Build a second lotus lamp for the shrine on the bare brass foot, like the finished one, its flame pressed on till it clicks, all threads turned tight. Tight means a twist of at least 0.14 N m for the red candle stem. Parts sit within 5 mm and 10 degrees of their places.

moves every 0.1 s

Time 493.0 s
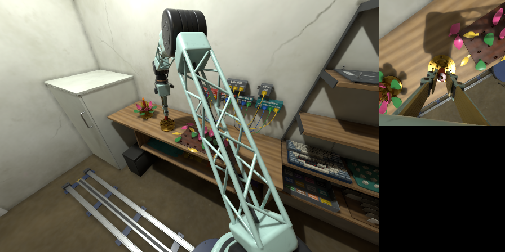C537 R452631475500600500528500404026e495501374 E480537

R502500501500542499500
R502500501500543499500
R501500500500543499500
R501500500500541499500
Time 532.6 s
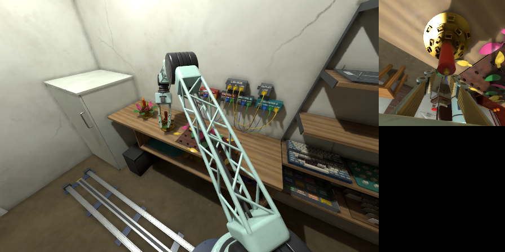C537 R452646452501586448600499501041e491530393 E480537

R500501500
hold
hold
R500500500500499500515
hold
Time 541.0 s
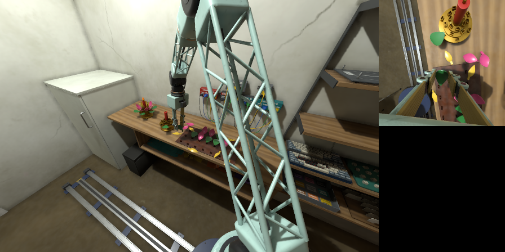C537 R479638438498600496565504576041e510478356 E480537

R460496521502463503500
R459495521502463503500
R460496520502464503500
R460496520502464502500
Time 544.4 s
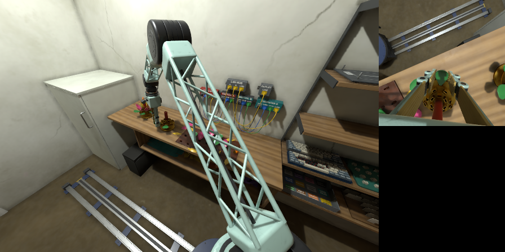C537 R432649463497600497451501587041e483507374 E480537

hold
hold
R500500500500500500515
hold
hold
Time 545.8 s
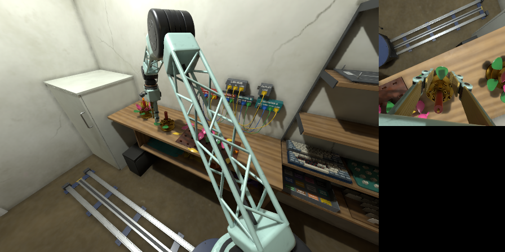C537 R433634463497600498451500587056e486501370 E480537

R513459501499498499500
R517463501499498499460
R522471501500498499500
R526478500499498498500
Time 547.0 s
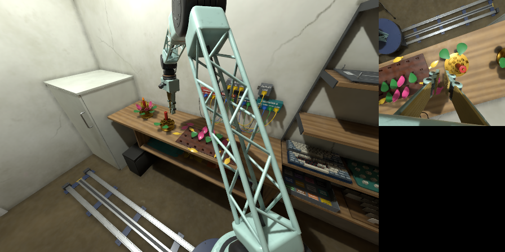C537 R469622463500600496443503582016e505488365 E480537

R524534500500498498500
R520536500500497498500
R514541499
R511545499500498498500
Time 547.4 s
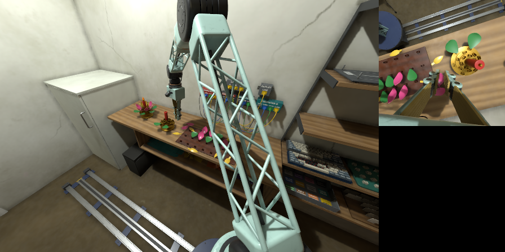C537 R478637463502600496441504580016e508492370 E480537

R507544500
R504537501
R502526500
R500515500
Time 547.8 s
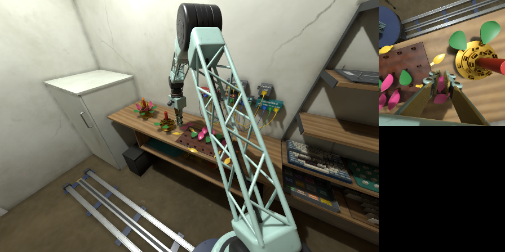C537 R480653463503600495440506580016e506498376 E480537

R500507500
R500504500
hold
hold
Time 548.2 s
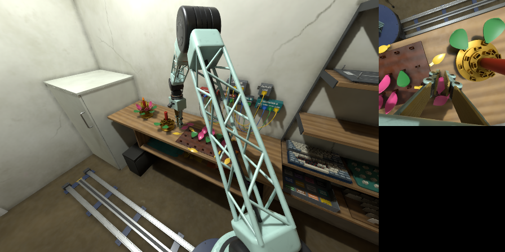C537 R480655463503600496440505580016e506499377 E480537

R500500500
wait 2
R500503500
R500506501499500500500
R500511501
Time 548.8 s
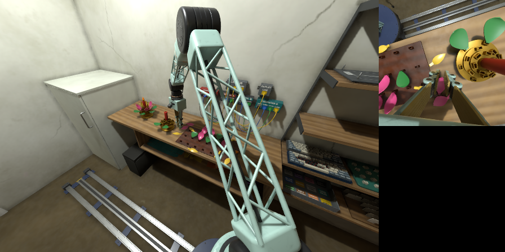C537 R480656463503600496440505580016e506500377 E480537

R500514501
R500515500
R500513500
R500510500
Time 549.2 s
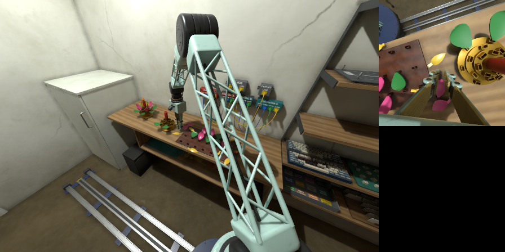C537 R480662463503600495440506580016e505503380 E480537

R500507500
R500504500
R500502500
hold
R500500500500500500492
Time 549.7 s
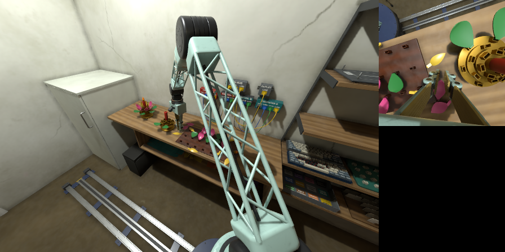C537 R480664463503600495440506580016e505504381 E480537

hold
hold
hold
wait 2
R500500500500500500509
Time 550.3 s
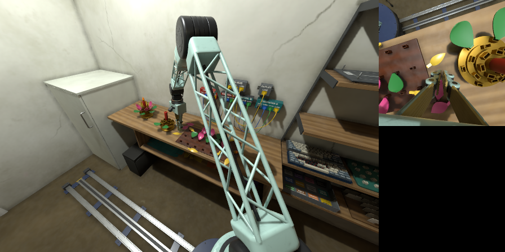C537 R480664463503600495440506580007e505504381 E480537

hold
hold
hold
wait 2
R500494500
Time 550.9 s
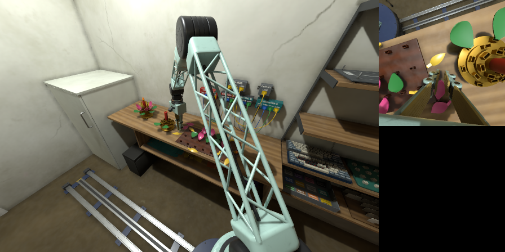C537 R480664463503600495440506580016e505504381 E480537

R500489500
R500487499500503500500
R500491498500508500500
R499494497501517499500
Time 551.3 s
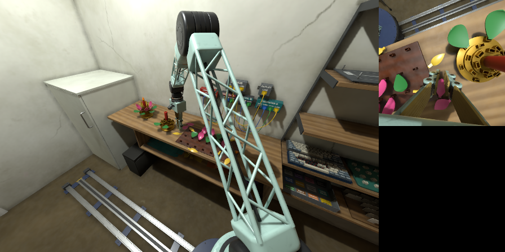C537 R480660463503600495446505584016e506502379 E480537

R499495497501525499500
R499496496501532499500
R500497497501535499500
R499497497501537499500
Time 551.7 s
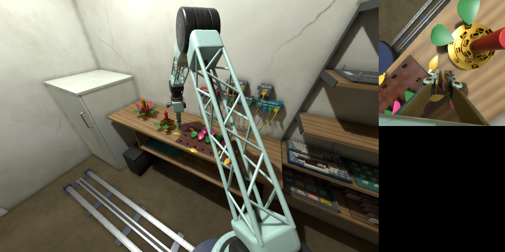C537 R480658461502600496490504599016e506500377 E480537

R499497497501537499520
R499498496501537499500
R499498496501537499500
R499499496501537499500
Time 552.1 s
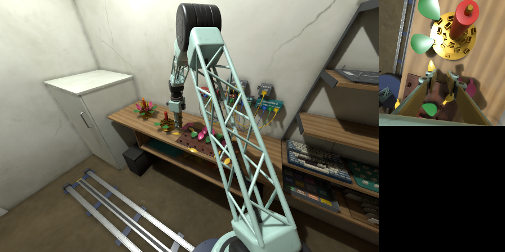C537 R479657460502600497542502591036e506498376 E480537

R499498497501537499500
R499497497501537499500
R499498497501537499500
R499498496501537499500
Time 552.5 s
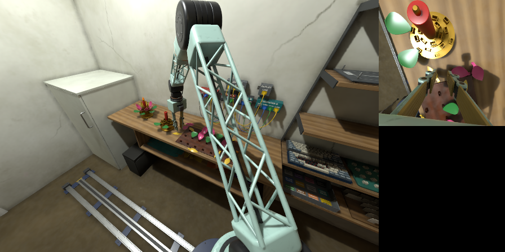C537 R479656459502600498582500557036e506497374 E480537

R499498496501537499500
R499497496501537499500
R499498497501537500500
R499498497501537500500
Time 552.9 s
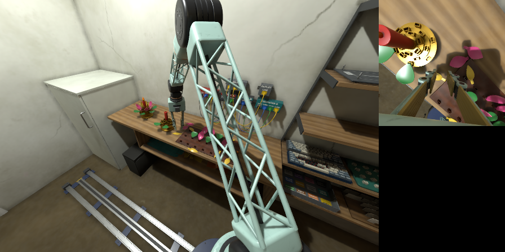C537 R478655457501600498600499507036e506495373 E480537

R499498497501537500500
R499498496501537500500
R499498496500537500500
R499498496500537500500
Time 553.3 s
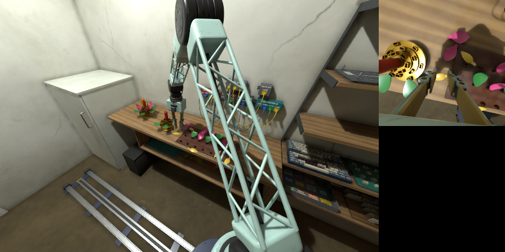C537 R478654456501600499589499455036e506493371 E480537

R499498497500537500500
R499498497501537500500
R499498497501537500500
R499497496500537500500
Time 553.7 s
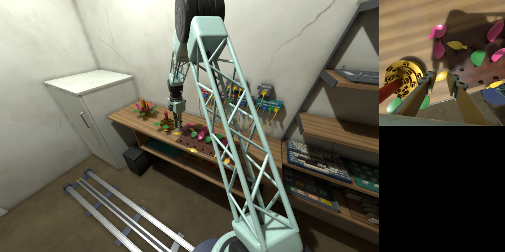C537 R477654454500600500554499416036e506492370 E480537

R499498496500537500500
R499498496500537500500
R498498495500535500500
R498499495500529500500
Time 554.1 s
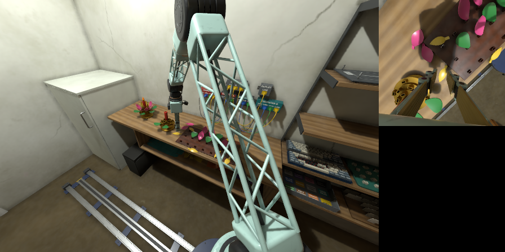C537 R477653452500600500505500400036e506491369 E480537

R498501494500522500500
R499504496500513500500
R500506498500506500500
R500506500
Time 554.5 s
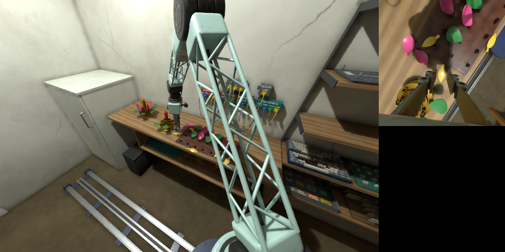C537 R477654451500600500488500401036e505490368 E480537

R500505500
hold
hold
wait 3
R500502499
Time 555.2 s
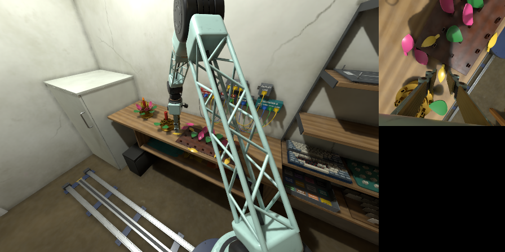C537 R477655451500600500488500401036e505491369 E480537

R500505499
R500511499500501500500
R500515499
R500516500
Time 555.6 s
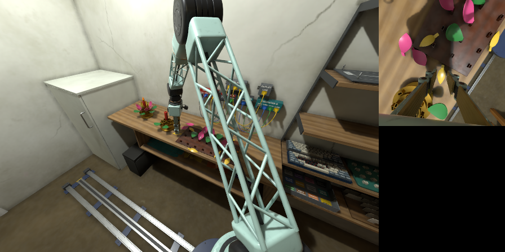C537 R477659451500600500488500401036e505493370 E480537

R500512500
R500509500
R500507500
R500504500
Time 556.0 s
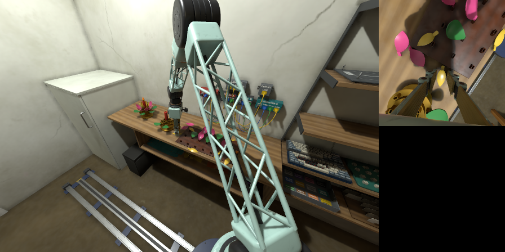C537 R477664451500600500488500401036e504495372 E480537

R500502500
hold
R500501500500500500487
hold
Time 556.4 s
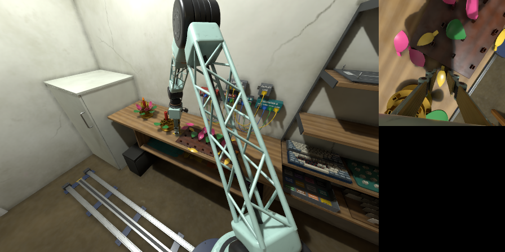C537 R477664451500600500488500401036e504495373 E480537

hold
hold
hold
hold
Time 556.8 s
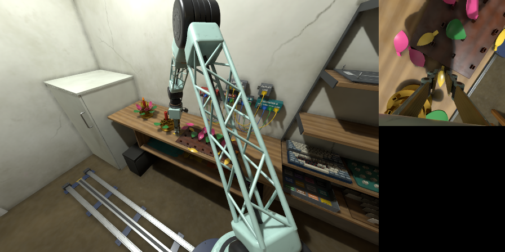C537 R477664451500600500487500401025e504495373 E480537

hold
hold
R500500500500500500497
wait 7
R500492500
R500484500500498500500
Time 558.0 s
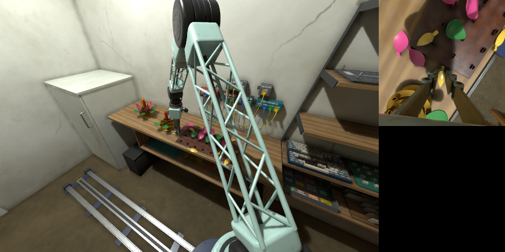C537 R477663450500600500488500401024e504495372 E480537

R499472501500491500500
R498466503500482500500
R498464503500473500500
R498468504500466500500
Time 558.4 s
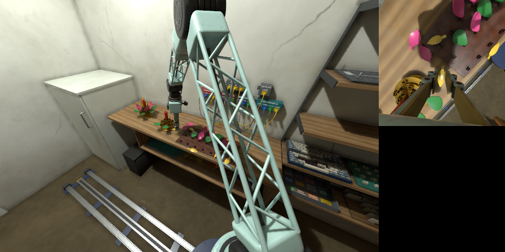C536 R476650452500600500511500401024e506489367 E480537

R497474505500463500500
R496475505499462500500
R495478504499462500500
R494477505500462500500
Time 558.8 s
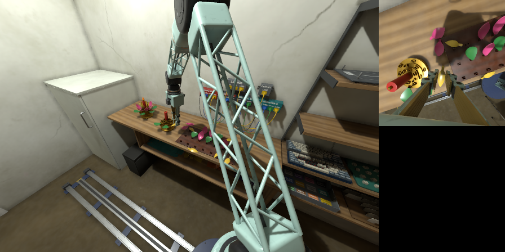C537 R475640453500600500560500420024e507486363 E480537

R493477505500462500500
R492478506500463500500
R491479506500463499500
R490479507500462500500
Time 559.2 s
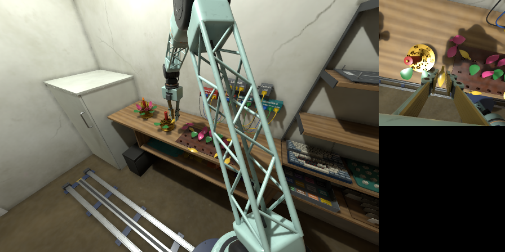C537 R471630456500600500593500463024e506484361 E480537

R488480507500462500500
R486482508500462500500
R483484508500462500500
R482486510500462500500
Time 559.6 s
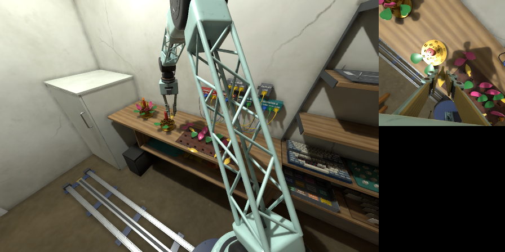C537 R466622459500600500599500517024e504484361 E480537

R481489511500463500500
R480491511500463500500
R480494512500462500500
R479498511500462500500
